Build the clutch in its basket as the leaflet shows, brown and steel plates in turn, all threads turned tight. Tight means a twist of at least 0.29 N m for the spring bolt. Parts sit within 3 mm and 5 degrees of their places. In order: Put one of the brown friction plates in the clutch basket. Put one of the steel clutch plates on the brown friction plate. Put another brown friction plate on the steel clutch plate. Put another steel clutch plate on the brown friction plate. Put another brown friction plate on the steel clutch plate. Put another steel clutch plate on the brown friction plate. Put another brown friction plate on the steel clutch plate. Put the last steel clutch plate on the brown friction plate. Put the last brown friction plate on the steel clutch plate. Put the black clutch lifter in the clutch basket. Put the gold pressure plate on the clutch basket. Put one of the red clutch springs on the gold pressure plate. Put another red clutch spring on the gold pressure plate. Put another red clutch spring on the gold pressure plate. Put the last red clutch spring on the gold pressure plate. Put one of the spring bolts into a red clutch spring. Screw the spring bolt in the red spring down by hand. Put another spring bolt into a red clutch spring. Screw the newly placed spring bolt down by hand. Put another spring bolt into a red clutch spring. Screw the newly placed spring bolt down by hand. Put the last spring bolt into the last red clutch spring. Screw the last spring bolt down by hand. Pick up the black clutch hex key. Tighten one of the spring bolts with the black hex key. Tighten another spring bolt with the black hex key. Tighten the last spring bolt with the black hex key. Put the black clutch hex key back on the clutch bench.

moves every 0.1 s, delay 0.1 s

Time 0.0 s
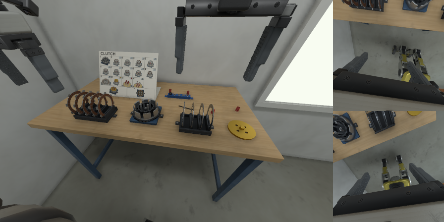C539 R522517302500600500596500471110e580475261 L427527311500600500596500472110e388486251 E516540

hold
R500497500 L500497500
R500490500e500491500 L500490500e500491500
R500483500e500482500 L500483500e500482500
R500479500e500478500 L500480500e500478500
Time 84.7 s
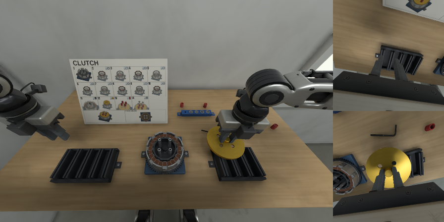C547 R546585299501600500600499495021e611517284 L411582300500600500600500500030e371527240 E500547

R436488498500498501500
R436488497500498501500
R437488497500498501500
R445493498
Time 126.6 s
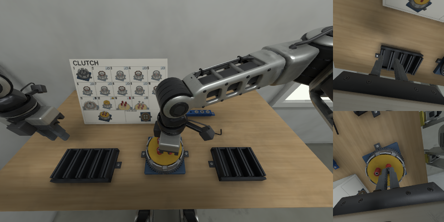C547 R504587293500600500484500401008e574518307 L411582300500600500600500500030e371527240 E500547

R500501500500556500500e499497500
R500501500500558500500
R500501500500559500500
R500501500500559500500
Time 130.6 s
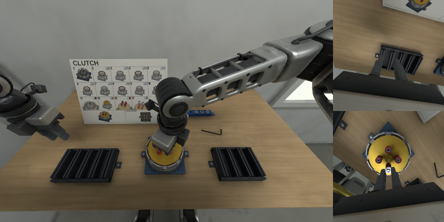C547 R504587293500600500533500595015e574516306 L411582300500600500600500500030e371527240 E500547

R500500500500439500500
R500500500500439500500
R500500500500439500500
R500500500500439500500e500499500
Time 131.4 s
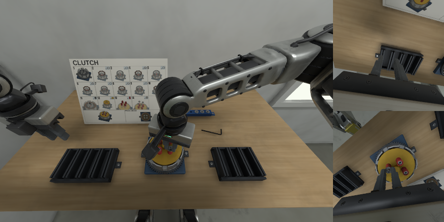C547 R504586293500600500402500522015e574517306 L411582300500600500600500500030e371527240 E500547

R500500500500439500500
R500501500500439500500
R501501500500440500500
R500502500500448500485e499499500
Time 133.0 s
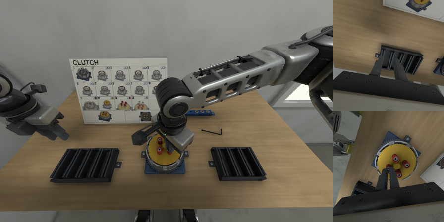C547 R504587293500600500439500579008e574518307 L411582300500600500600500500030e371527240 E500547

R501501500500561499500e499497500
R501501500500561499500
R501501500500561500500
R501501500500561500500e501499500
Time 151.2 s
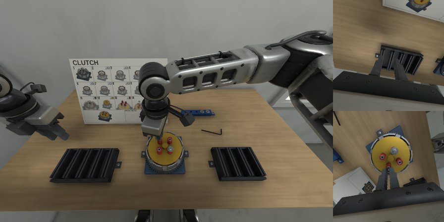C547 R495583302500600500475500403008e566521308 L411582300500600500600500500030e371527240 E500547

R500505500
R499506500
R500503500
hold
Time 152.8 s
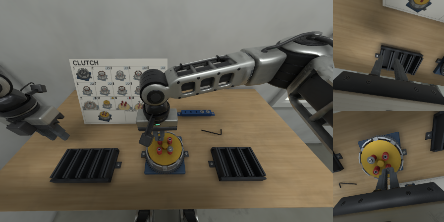C547 R495587302500600500402500519008e566522308 L411582300500600500600500500030e371527240 E500547

R500500500500558500500e500497500
R500500500500559500500
R500500500500559500500
R500500500500558500500e500498500
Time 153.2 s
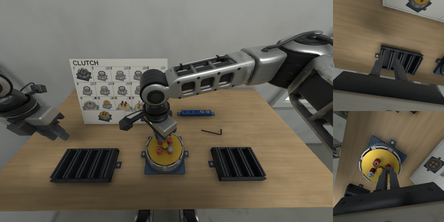C547 R495587302500600500441500581008e566521308 L411582300500600500600500500030e371527240 E500547

R500500500500558501500
R500500500500559501500
R500500500500559500500e501498500
R500500500500558500500
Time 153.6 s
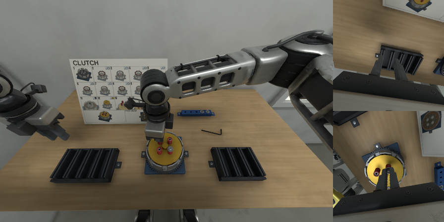C547 R495587302500600500523500597008e566521308 L411582300500600500600500500030e371527240 E500547

R500500500500558500500e501497500
R500500500500558500500
R500500500500559500500e501497500
R500500500500559501500
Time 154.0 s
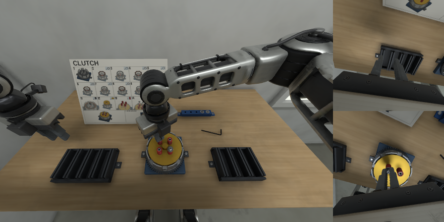C547 R495587302500600500588500547008e565520308 L411582300500600500600500500030e371527240 E500547

R500500500500558500500e499495499
R500500500500558500500
R500500500500559500500
R500500500500559501500
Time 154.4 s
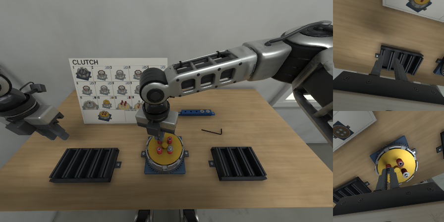C547 R495586302500600500589500453008e565517308 L411581300500600500600500500030e371527240 E500547

R500500500500554500500
R500500500500534500500
R500500500500513500500
hold
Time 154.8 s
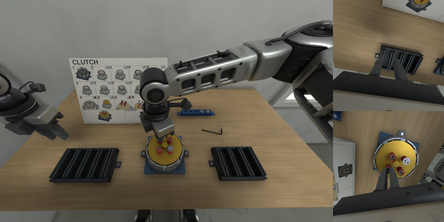C547 R495586302500600500544500410008e565517308 L411581300500600500600500500030e371527240 E500547

hold
R501499500500475500510e500497500
R501498500500451500507
R500498500500440500500
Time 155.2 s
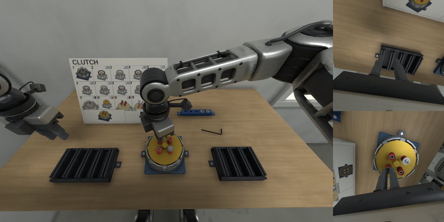C547 R495587302500600500564500423018e566518308 L411582300500600500600500500030e371527240 E500547

R500499500500439500500
R500499500500439500500e500501500
R500499500500440500500
R500500500500439500500
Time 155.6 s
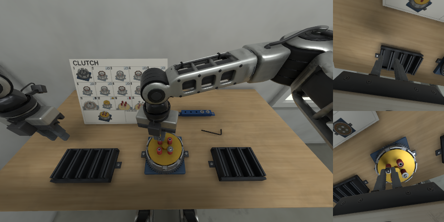C547 R495587302500600500600500490015e566519308 L411582300500600500600500500030e371527240 E500547

R500500500500439500500
R500500500500439500500e499500500
R500500500500439500500
R500500500501440500500
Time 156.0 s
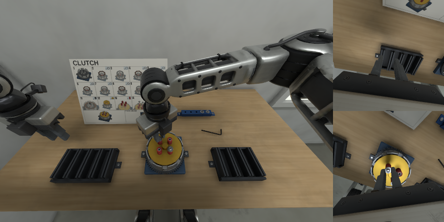C547 R495586302500600499561500579015e566520308 L411582300500600500600500500030e371527240 E500547

R500500500500440500500
R500500500500439500500e500501500
R500500500500439500500
R500500500500439500500
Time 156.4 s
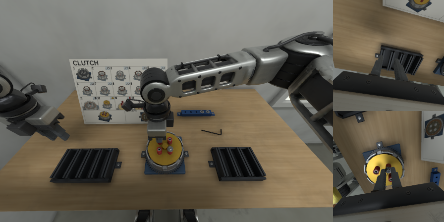C547 R495586302500600500477500597015e566521308 L411582300500600500600500500030e371527240 E500547

R500500500500439500500e499500500
R500500500501440500500
R500500500501440500500
R500500500500439499500
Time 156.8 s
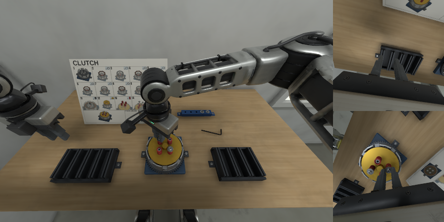C547 R495586302500600500415500553015e566521308 L411582300500600500600500500030e371527240 E500547

R500500500500439499500e498499500
R500500500500439500500
R500501500500439500500
R500501500500439500500
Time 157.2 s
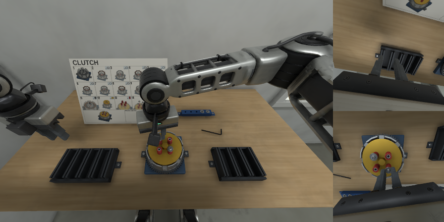C547 R495586302500600500410500457015e566522308 L411581300500600500600500500030e371527240 E500547

R500502500500448500485e499500500
R500501500500489500500
R500501500500534500500
R500501500500556500500
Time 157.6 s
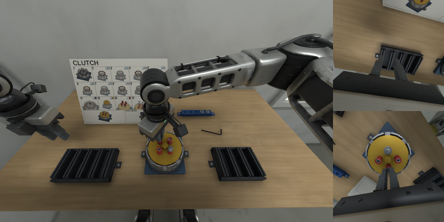C547 R495587302500600500435500424008e566522308 L411582300500600500600500500030e371527240 E500547

R500501500500561500500e500499500
R500501500500562500500
R500501500500561500500
R500501500500561500500e499498500
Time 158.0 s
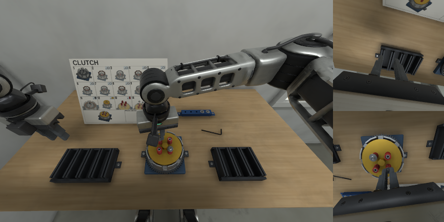C547 R495586302500600500400500503008e566522308 L411582300500600500600500500030e371527240 E500547

R500501500500561500500
R501501500500561500500
R501501500500561500500
R501501500500561500500e501499500
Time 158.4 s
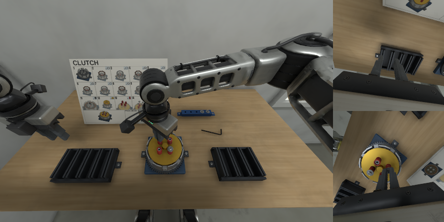C547 R495587302500600500440500580008e566522308 L411582300500600500600500500030e371527240 E500547

R501502500500561500500
R501502500500561500500e501498500
R501502500500561500500
R501502500500561500500e501498500
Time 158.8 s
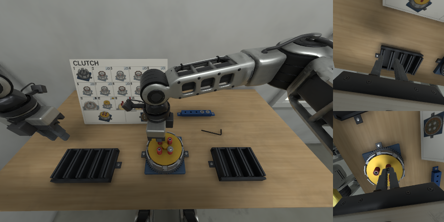C547 R495587302500600500525500597008e566522308 L411582300500600500600500500030e371527240 E500547

R501502500500561500500
R501502500499561500500e501499500
R501502499499561500500
R501502499500561500500e501498500
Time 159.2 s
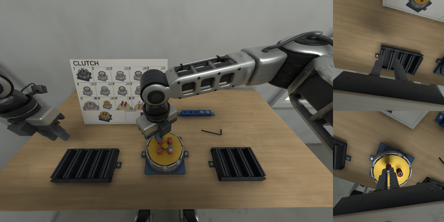C547 R495587302500600500591500541007e566521308 L411582300500600500600500500030e371527240 E500547

R501502499500560500500
R500502499500561500500e500498500
R500502499500561500500
R500502499500561500500e501498500
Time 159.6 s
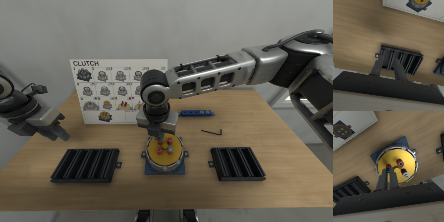C547 R495587302500600500589500454007e565520308 L411582300500600500600500500030e371527240 E500547

R500502499500557501500
R500502499500536501500
hold
R500502500499502500500
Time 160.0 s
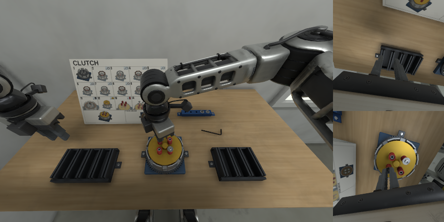C547 R495587302500600501543501410007e566519308 L411582300500600500600500500030e371527240 E500547

hold
hold
R500501499500474500510e500499500
R500501499500450500507
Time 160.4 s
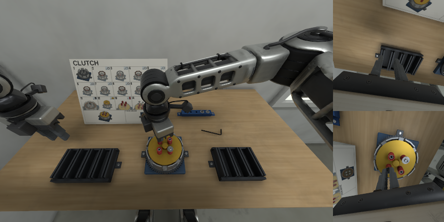C547 R495587302500600500545500411008e566519308 L411582300500600500600500500030e371527240 E500547

R500500500500439500500
R500498501500439500500
R500499500500439500500e501500500
R500500500500439500500
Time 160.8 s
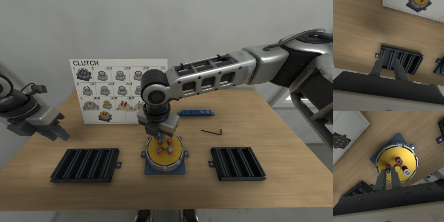C547 R495587302500600500595500467014e566521308 L411582300500600500600500500030e371527240 E500547

R500500500500439500500
R500500500500439500500
R500500500500439500500e499500500
R499500500500439500500
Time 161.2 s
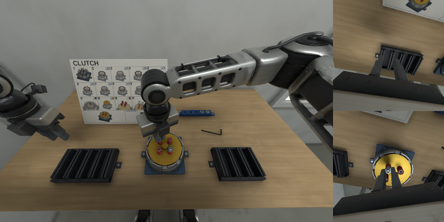C547 R495587302500600500578501563014e566521308 L411582300500600500600500500030e371527240 E500547

R499500500501439500500
R500500500501439500500
R501500500500439499500e500499500
R500500500500439499500
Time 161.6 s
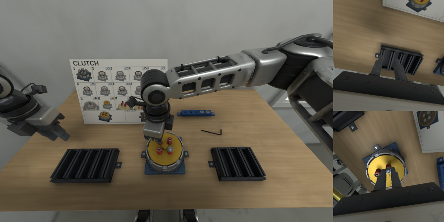C547 R495587302500600500499500600014e566522308 L411582300500600500600500500030e371527240 E500547

R500500500500439500500
R500500500500439500500
R500500500500439500500e500499500
R500500500500439500500
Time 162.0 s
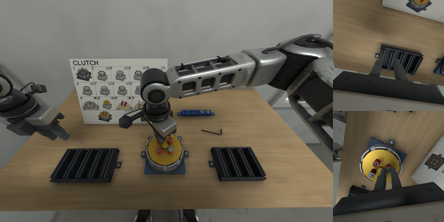C547 R495587302500600500429500570014e566522308 L411582300500600500600500500030e371527240 E500547

R500500500500439500500
R500500500500439500500
R500500500500439500500e500499500
R500501500501439500500
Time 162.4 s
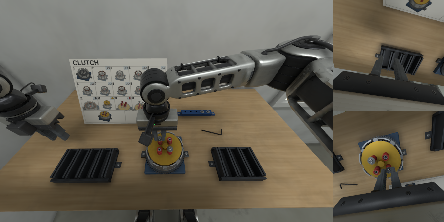C547 R495587302500600500401500488014e566523308 L411582300500600500600500500030e371527240 E500547

R500501500501439500500
R500502500500448500485
R500501500500489500500
R500501500500534500500e500497500
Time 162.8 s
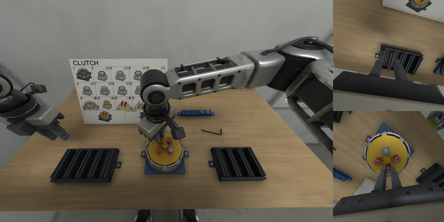C547 R495587302500600500443500418009e566523308 L411582300500600500600500500030e371527240 E500547

R500501500500556500500
R500501500500560500500
R500501500500561500500
R500501500500561500500e500498500
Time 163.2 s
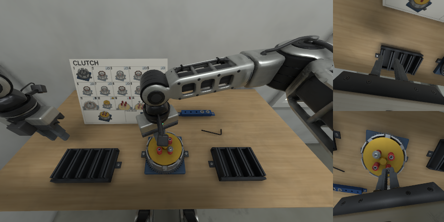C547 R495587302500600500405500469008e566523308 L411582300500600500600500500030e371527240 E500547

R500501500500561501500
R500501500500561501500
R501501500500561500500e500499500
R501501500500561500500
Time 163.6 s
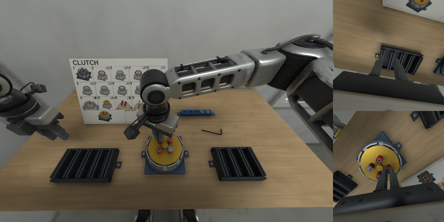C547 R495587302500600500423500564008e566522308 L411582300500600500600500500030e371527240 E500547

R501501500500561500500
R501501500499561500500e501500500
R501501500499561500500
R501501500500561500500
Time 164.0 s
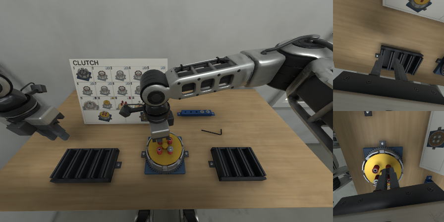C547 R495587302500600500502500600008e566522308 L411582300500600500600500500030e371527240 E500547

R501501499500561500500e501499500
R501501499500561500500
R501501499499561500500e500498500
R501501499499560500500
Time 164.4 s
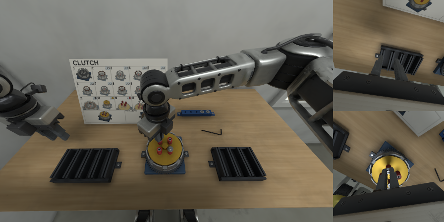C547 R495587302500600501579500561008e566522308 L411582300500600500600500500030e371527240 E500547

R501501499500560500500
R501501499500561500500e501499500
R500501499500561500500
R500501499499561501500e501498500
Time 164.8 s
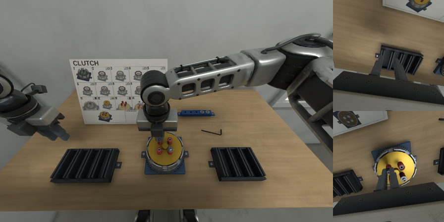C547 R495588302500600501599500488008e566522308 L411582300500600500600500500030e371527240 E500547

R500501499500561501500 Le500501500
R500501499500557500500e501499500
R500501499500536500500
hold
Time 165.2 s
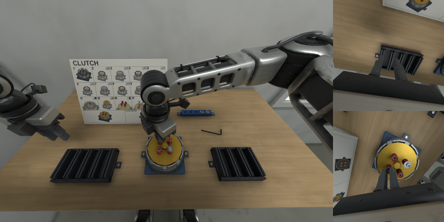C547 R495588302500600500548500412008e566521308 L411582300500600500600500500030e371527240 E500547

hold
hold
R500500499499475500510
R500499499499450500507e501500500
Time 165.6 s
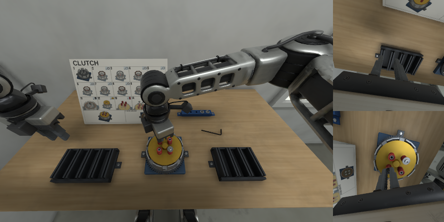C547 R495588302500600501544500410008e566521308 L411582300500600500600500500030e371527240 E500547

R499498500500440500500
R499498500500439500500
R500499500500439500500
R500500500500439500500e501500500
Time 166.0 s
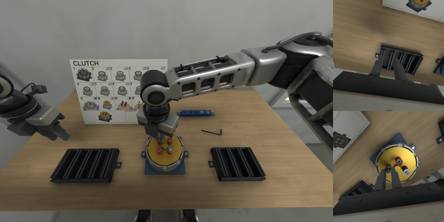C547 R495587302500600500598500479015e566522308 L411582300500600500600500500030e371527240 E500547

R500500500500439500500
R500500500500439500500
R500500500500439500500e501501500
R500500500500439500500
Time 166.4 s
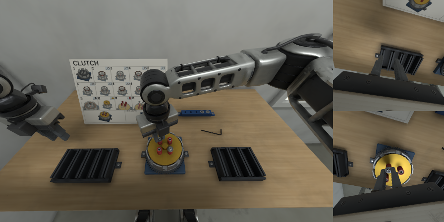C547 R495587302500600500577500564015e566522308 L411582300500600500600500500030e371527240 E500547

R500500500501439500500
R500500500501439500500e500500500
R500500500500439499500
R500500501500440499500
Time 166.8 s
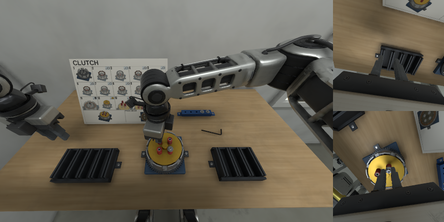C547 R495587302500600500498500600015e566522308 L411582300500600500600500500030e371527240 E500547

R500501500500440500500e501501500
R500500500500439500500
R500500500500439500500
R500500500500439500500e501500500
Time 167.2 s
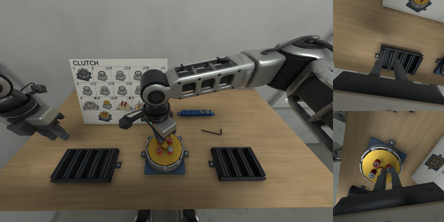C547 R495587302500600500429500570015e566523308 L411582300500600500600500500030e371527240 E500547

R500500500500439500500
R500500500501439500500
R500500500500439500500
R500500500500439500500e501500500
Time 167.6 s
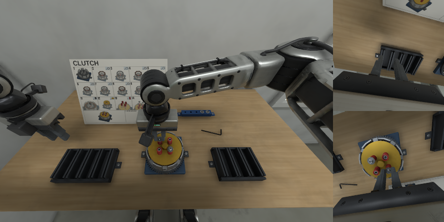C547 R495587302500600500401500488015e566524308 L411582300500600500600500500030e371527240 E500547

R500501500500439500500
R500502500500447500485
R500502500500489500500
R499501500500534500500e499498500
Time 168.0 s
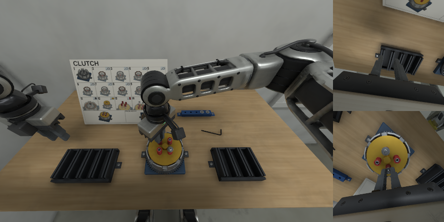C547 R495588302500600500446500416008e566525308 L411582300500600500600500500030e371527240 E500547

R499501500500557500500
R500501500500561500500
R500501500500562501500e501500500
R500501500500562500500
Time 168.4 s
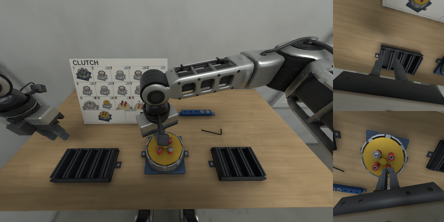C547 R495587302500600500402500479008e566523308 L411582300500600500600500500030e371527240 E500547

R500501500500561500500e500498500
R500501500500561500500
R501501500500561500500
R501501500500561500500e500499500
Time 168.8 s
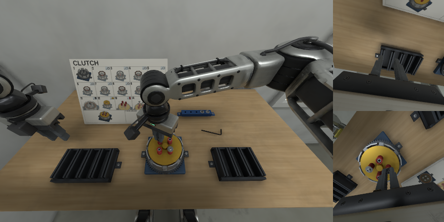C547 R495587302500600500423500564008e566523308 L411582300500600500600500500030e371527240 E500547

R501501500500561500500
R501501500500561500500
R501501500499561500500e501500500
R501501499499561500500
